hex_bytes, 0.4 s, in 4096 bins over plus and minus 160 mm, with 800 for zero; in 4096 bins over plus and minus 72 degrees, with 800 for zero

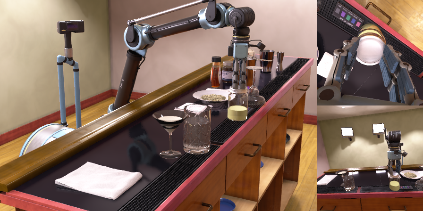R 312 428 1736, 0 100 0, -12 0 -99, 52. Camera 576, 0 29 96, 100 1 0

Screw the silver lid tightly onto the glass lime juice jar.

80580980D7F97FB8BF973
